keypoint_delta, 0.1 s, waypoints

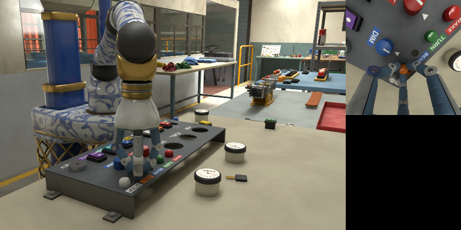R -68 257 572, 0 100 0, 93 0 -38, 16, tips 0 -16 146, 14 8 146, -15 8 146. Base. Camera 322, 0 24 97, 100 -1 0

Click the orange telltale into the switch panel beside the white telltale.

R500500500514500494488500505t500501499i498500499m501499499 B500500500
